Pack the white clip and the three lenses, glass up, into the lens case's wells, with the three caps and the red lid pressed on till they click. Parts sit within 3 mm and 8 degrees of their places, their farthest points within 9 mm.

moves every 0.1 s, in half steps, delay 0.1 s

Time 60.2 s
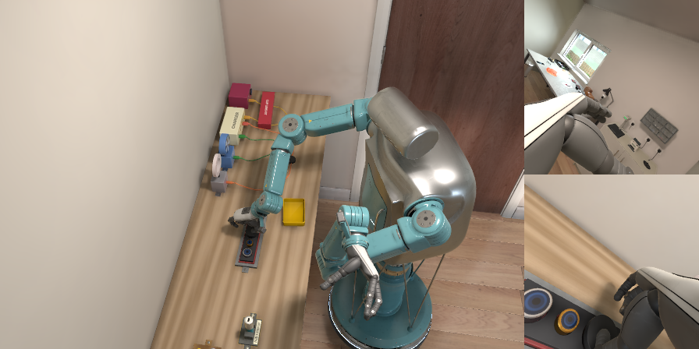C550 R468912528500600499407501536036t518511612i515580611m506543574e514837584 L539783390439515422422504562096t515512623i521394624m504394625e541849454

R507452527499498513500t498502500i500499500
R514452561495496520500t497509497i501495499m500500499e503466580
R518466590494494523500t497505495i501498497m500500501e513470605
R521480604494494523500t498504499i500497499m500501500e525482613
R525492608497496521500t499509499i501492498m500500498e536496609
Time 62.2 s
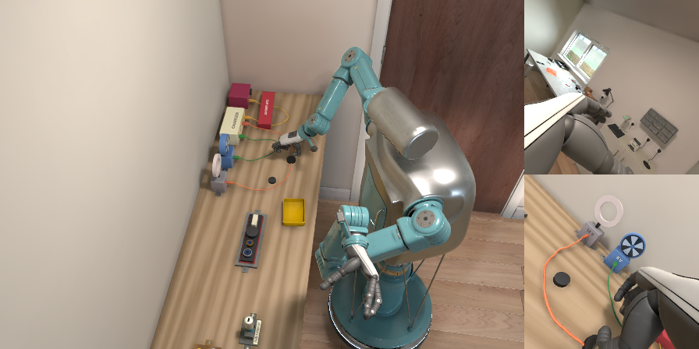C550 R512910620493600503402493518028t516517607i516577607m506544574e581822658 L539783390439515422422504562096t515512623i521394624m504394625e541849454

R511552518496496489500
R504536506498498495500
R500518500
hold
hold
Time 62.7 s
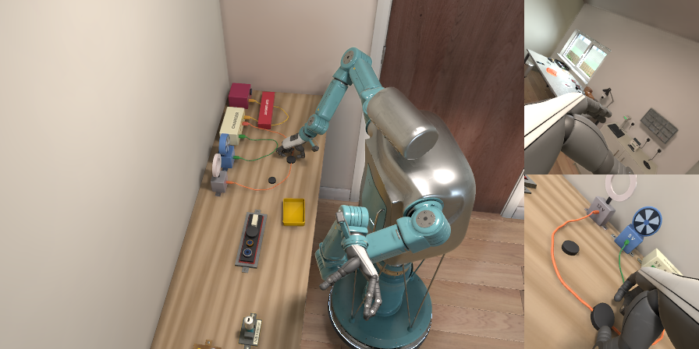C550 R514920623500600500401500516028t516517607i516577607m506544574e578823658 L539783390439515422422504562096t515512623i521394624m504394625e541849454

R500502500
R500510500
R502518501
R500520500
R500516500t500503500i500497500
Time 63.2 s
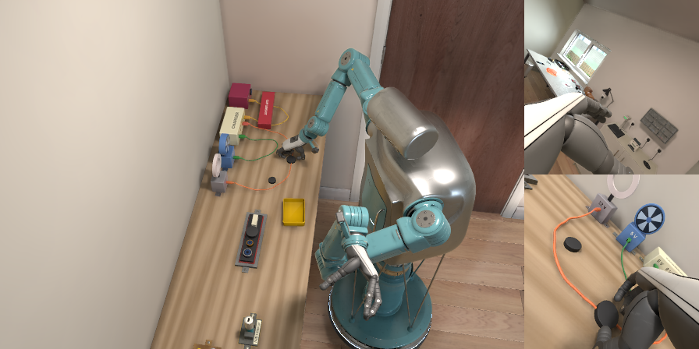C550 R514923623500600500401500516028t516517607i516577607m506544574e575824657 L539783390439515422422504562096t515512623i521394624m504394625e541849454

R500510500t501505500i501495500
R500506500498502499500
Rt501504500i501495500
R500502500500500500500t500498500i499500500
Rt500501499i500497499m500500499
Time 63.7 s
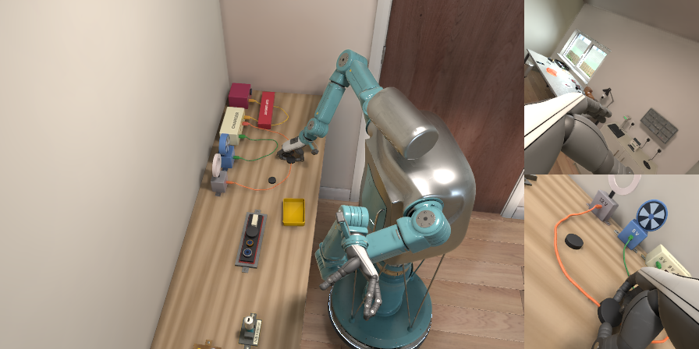C550 R514924623500600500401500516022t517521607i517572607m506544574e574824657 L539783390439515422422504562096t515512623i521394624m504394625e541849454

Rt500505498i501494498m500500497
R500498500t500508498i501492498
R500490500m500500497
R500480500t500509498i501492498m500500497
R500470500t501509498i501491498m500500497e519488506
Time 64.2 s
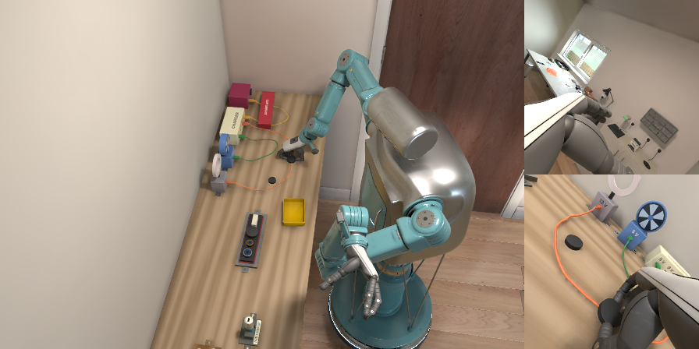C550 R515922623500600500401500516021t516522606i517571607m506544570e576824657 L539783390439515422422504562096t515512623i521394624m504394625e541849454

R500464500m500500497e524486505
R500476500m500500497e514490504
hold
R500500500m500500497
hold
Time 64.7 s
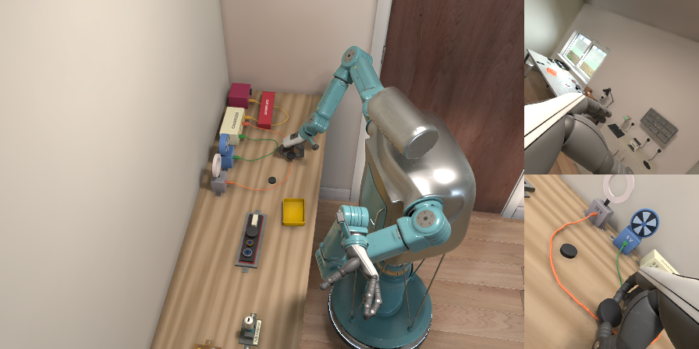C550 R514917623500600500401500516021t517522607i517571608m507544566e579821658 L539783390439515422422504562096t515512623i521394624m504394625e541849454

R500496500m500500497
R500480500
R498458495501500503500
R489436480502500505500m500501499
R478426461503500508500
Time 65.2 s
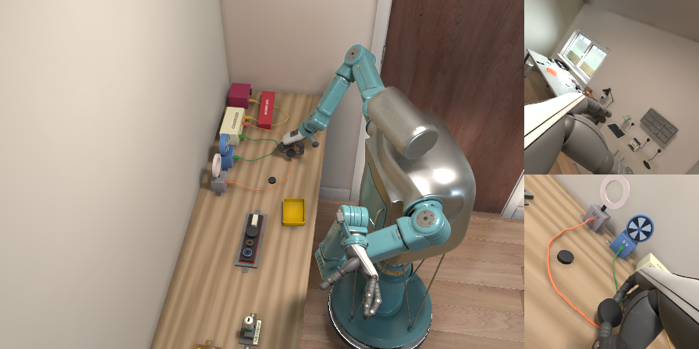C550 R513909621498600501401498516021t517522607i517571608m507544563e583819658 L539783390439515422422504562096t515512623i521394624m504394625e541849454

R465436438504500511500
R454450417501500512500
R446466407499500511500
R443480404499500511500
R443490404499500511500
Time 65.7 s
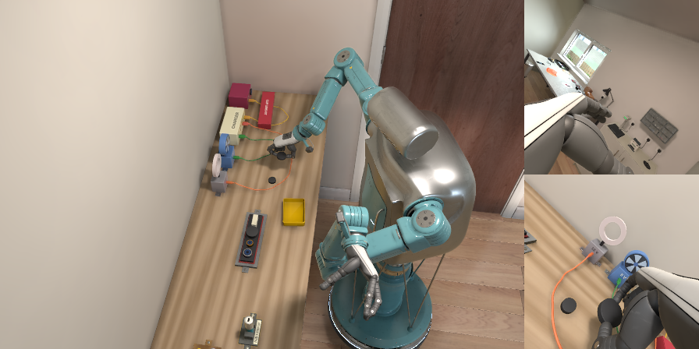C550 R499896597487599502402487516021t517522607i517571608m506545563e565824655 L539783390439515422421504562096t515512623i521394624m504394625e541849454

R446496403498500510500
R446500401496500509500e394524438
R448500402495500506500
R452500399494498504500
R455500396495498502500
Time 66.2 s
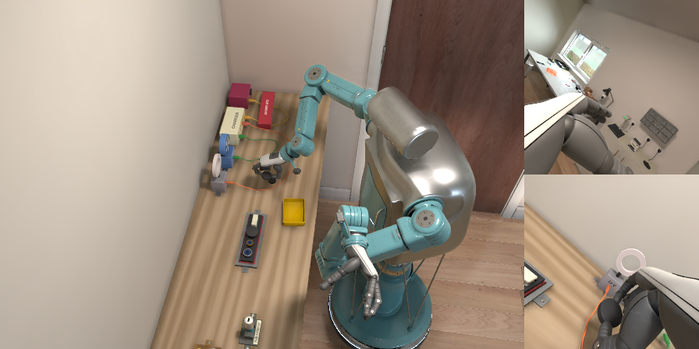C550 R486896573482598498403483517021t517522607i517571608m506545563e537831638 L539783390439515422421504562096t515512623i521394624m504394625e541849454

R460500396495500502500e427516414
R462500395496500500500
R466500392496500498500
R471500390496498494500
R476500390497498492500e458506399
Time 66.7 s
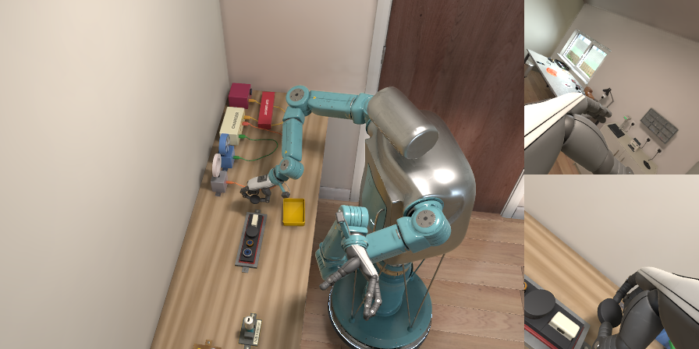C550 R476896541485599494402486517021t517522607i517571608m506545563e521836613 L539783390439515422421504562096t515512623i521394624m504394625e541849454

R480500390499500493500e464502396
R483504389502500492500e474506389
R485514390502500490500e485512388
R486534397503500488500e497518386
R487552408505500489500e509526390
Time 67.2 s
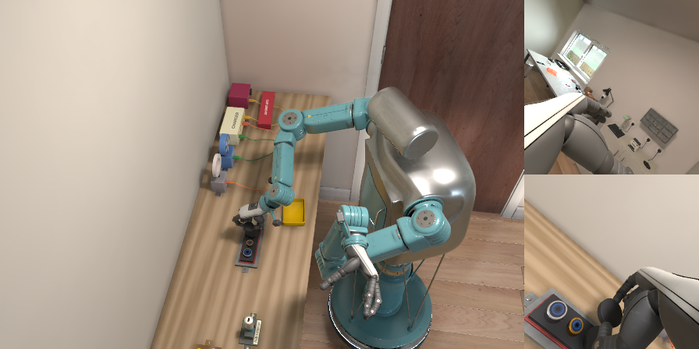C550 R472900515494600496402494517021t517522607i517571608m506545563e515838583 L539783390439515422421504562096t515512623i521394624m504394625e541849454

R491560434504498491500e515530414
R495560463503498493500e516528441
R497548488502500495500
R499530497
hold
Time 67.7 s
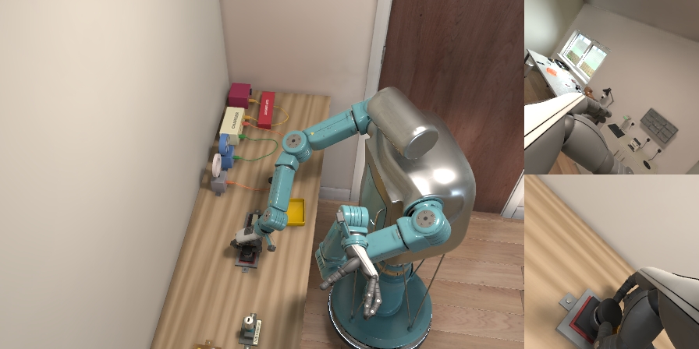C550 R471913505500600500401500517021t517522607i517571608m506545563e518844568 L539783390439515422422504562096t515512623i521394624m504394625e541849454

R500504500
hold
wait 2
R500502500
R500506500502500501500
R500508500
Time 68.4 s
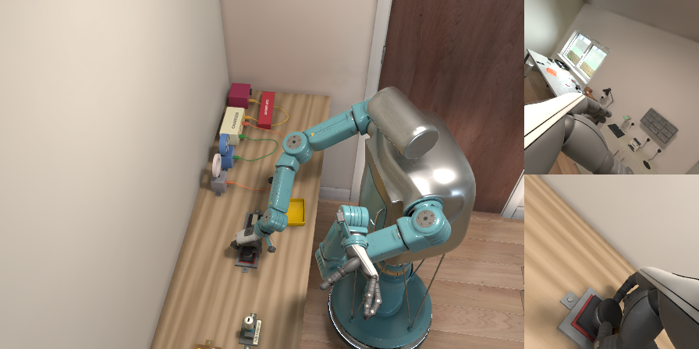C550 R471914505500600499401500517021t517522607i517571608m506545563e519845568 L539783390439515422422504562096t515512623i521394624m504394625e541849454

R500508500
R500508500
R500508500
R500506500t500504499i501495498
Rt500499500i500499500
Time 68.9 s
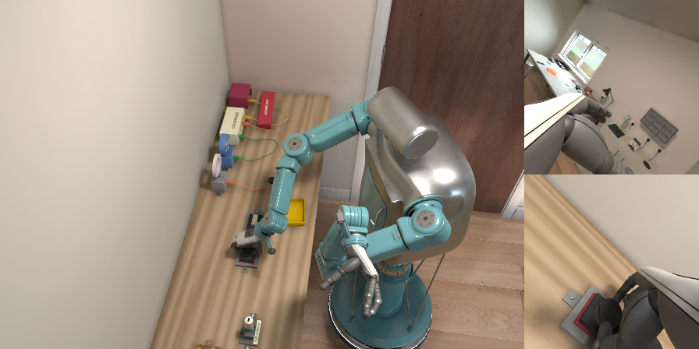C550 R471916505500600500401500517021t517522607i517571608m506545563e519846567 L539783390439515422422504562096t515512623i521394624m504394625e541849454

Ri500501500
Rt500498500i500502500
Rt500498500i500502500
Rt498497500i500503500
Rt499496500i499503500
Rt500498500i500503500m500499503
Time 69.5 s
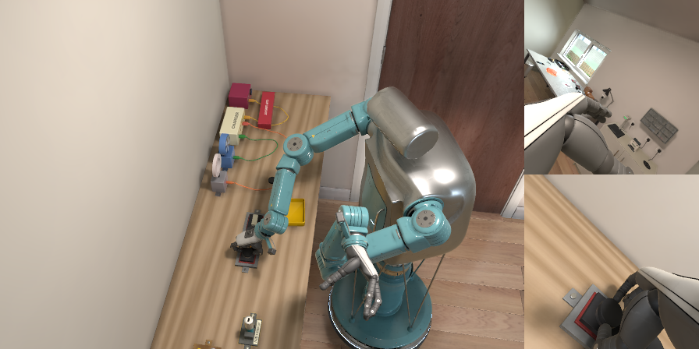C550 R471916505500600500401500517026t516518607i517574608m506545563e519846567 L539783390439515422422504562096t515512623i521394624m504394625e541849454

Ri500502500m500499506
Rm500500507
Rm500500506
Rm500500506
hold
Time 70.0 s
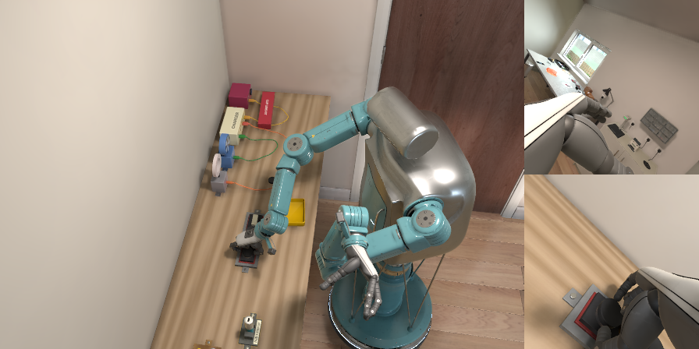C550 R471916505500600500401500517029t516517607i516577608m506544570e519846567 L539783390439515422422504562096t515512623i521394624m504394625e541849454

hold
R500488500
R497478501
R483480499
R470490497
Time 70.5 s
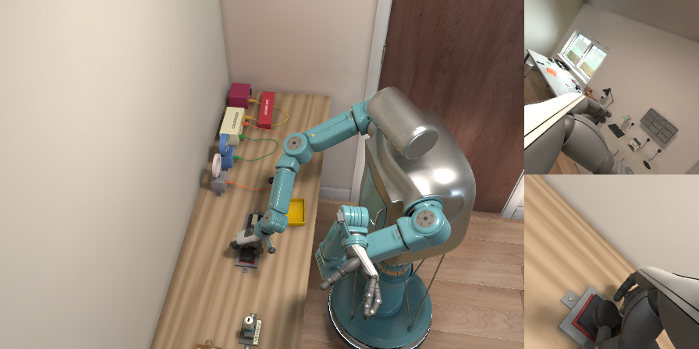C550 R470913505500600500401500517029t516517607i516577608m506544574e519845567 L539783390439515422422504562096t515512623i521394624m504394625e541849454

R473498496
R481502498
R490506498
R496508500
R500512500
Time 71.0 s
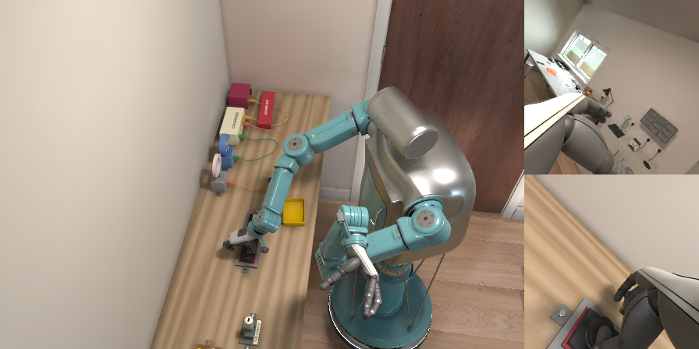C550 R465914504500600500401500517029t516517607i516577608m506544574e519845564 L539783390439515422422504562096t515512623i521394624m504394625e541849454

R502514501
R502518501
R502524501
R501528503
R503532503
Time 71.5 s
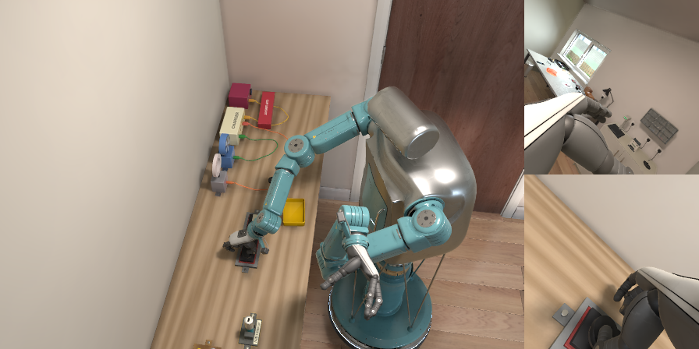C550 R465914504500600500401500517027t515519606i516577608m506544574e520845564 L540783390439515422421504562096t515512623i521394624m504394625e541849454

hold
hold
Rt502497501
R499528506501500503500t503496501
hold
Rt503495502
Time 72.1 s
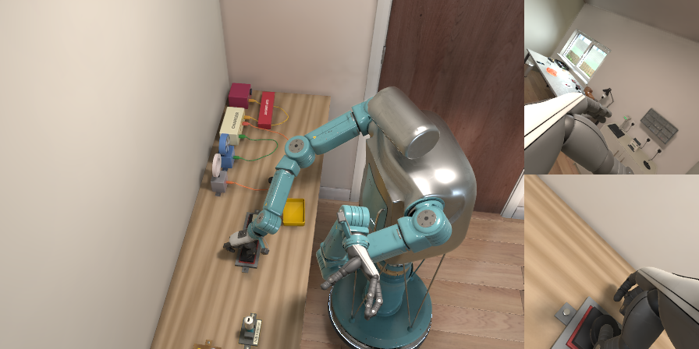C550 R465915504500600499401500516026t515519606i516577608m506544574e520846564 L540783391439515422422503562096t515512623i521394624m504394625e541849454

hold
hold
R502514505
R502496505t503495502e495490506
R504478506t502495501
R506462511499500506500t500499501i500498500
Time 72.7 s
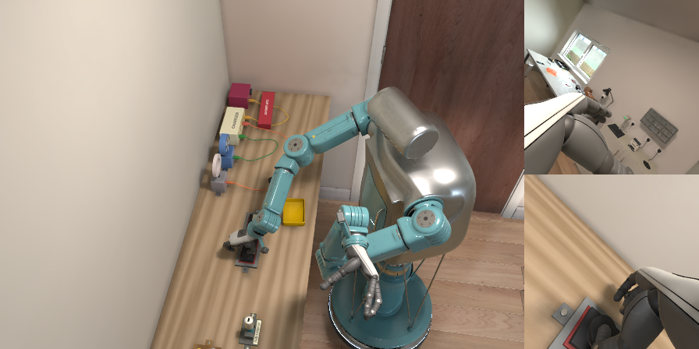C550 R465913504500600500401500516030t518515608i516577608m506544574e519844566 L539783390439515422422504562096t515512623i521394624m504394625e541849454

R514456537493500515500t499504499i500497500
R521462569488500521500t498505499
R530474593487500525500
R537482603488500525500i500499499e504494625
R538488605492500523500t500503499i501497499m500500499e515494617
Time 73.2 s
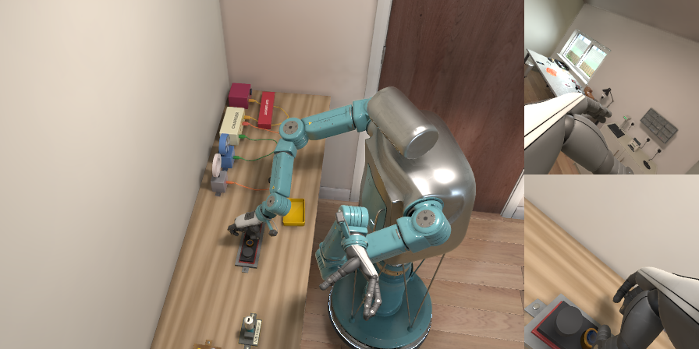C550 R470904520483598491403485517025t516519607i516574608m506544574e516841593 L539783391439515422422504562096t515512623i521394624m504394625e541849454

R538492605495500520500t500501500i500499500m500500501e523496607
R535498606500502515500i500501501e531496600
R535500606505502509500e536492594
R534502604507502503500i500501500e540486586
R532504603507502499500e543482584
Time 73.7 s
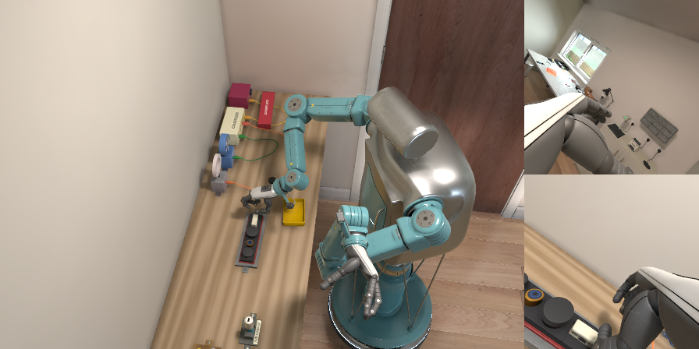C550 R479902548469595490406471518024t516520607i517574608m506544575e525839620 L539783390439515422422504562096t515512623i521394624m504394625e541849454

R530506602510502493500e548478582
R530508604509500489500e556474579
R530512602509500484500e559470573
R530520602509502480500e560472565
R526532598506502477500e560476556
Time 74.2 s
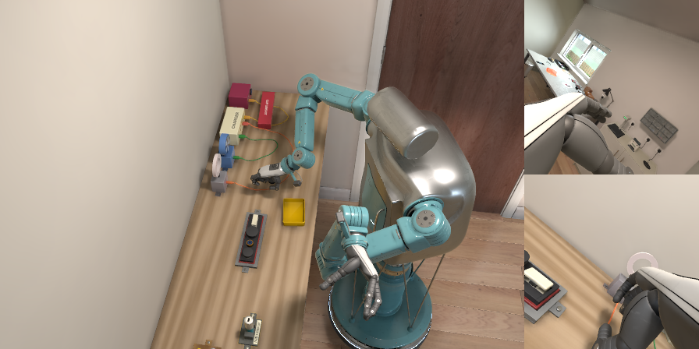C550 R488904576478597498404478516024t516520607i517573608m506544575e540832640 L539783390439515422422504562096t515512623i521394624m504394625e541849454

R524544592504500473500
R517552569503500475500
R510554544500500480500
R505544522500500487500
R502530510
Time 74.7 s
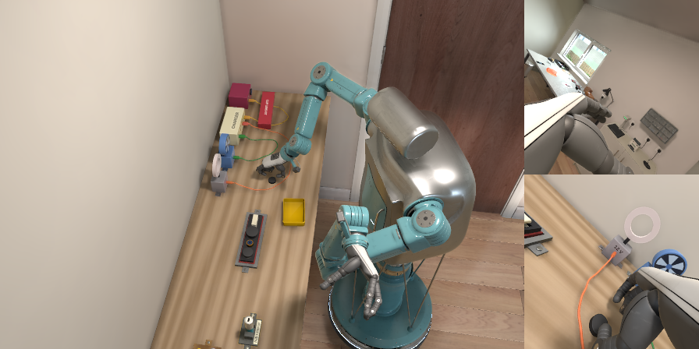C550 R494917595498600500401498516024t516520607i517573608m506544575e548831646 L539783390439515422422504562096t515512623i521394624m504394625e541849454

R499516502
hold
hold
hold
R501508498498500499500
R502518496
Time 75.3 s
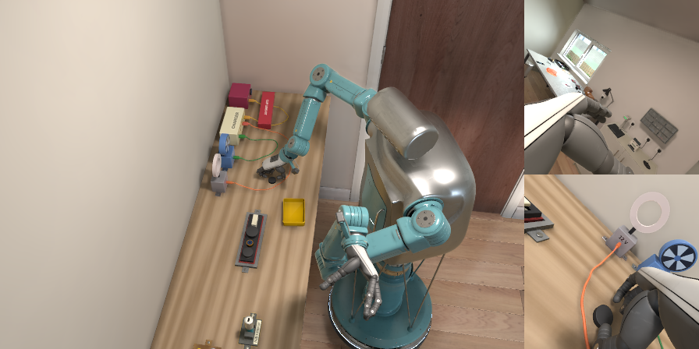C550 R494920596500600500401500516024t516520607i517573608m506544575e548832646 L539783390439515422422504562096t515512623i521394624m504394625e541849454

R501520498
R500514500t500503500i500497500
R500510500t501505500i501495500
R500506500t501505500
Ri501495500
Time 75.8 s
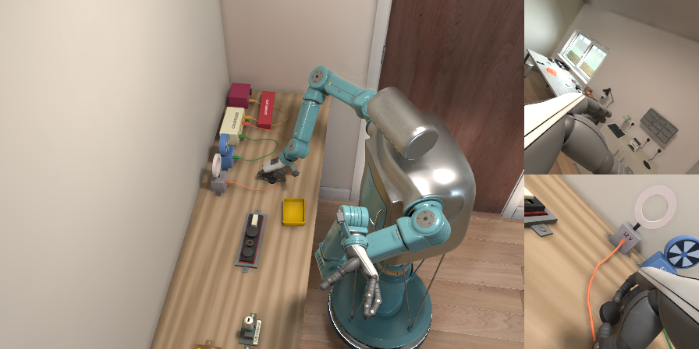C550 R494924595500600500401500516018t517524607i517569608m506544575e547834645 L539783390439515422422504562096t515512623i521394624m504394625e541849454

Rt500501500i500498500
Rt500500499i500497499m500500499
Rt500504498i500495498m500500497
R500498500t500507497i501492497
R501480498501500503500i501493497m500500497
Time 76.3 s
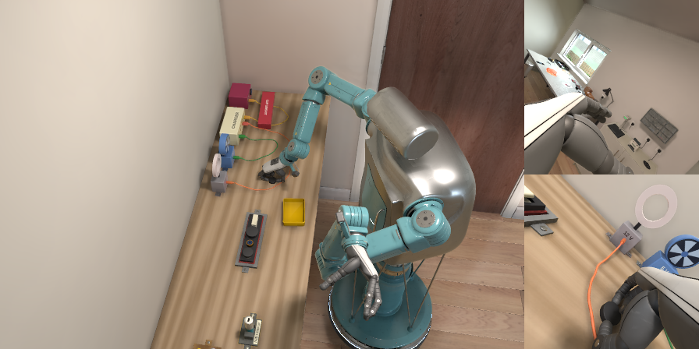C550 R494924595500600500401500516017t517524606i517567607m506544573e547834645 L539783390439515422422504562096t515512623i521394624m504394625e541849454

R499456493502500505500t501509498i502491497m500500497
R496438476500500513500m500500497e502480505
R491430456501500522500m500500497
R485436432498500528500m500500497
R482450410496500527500
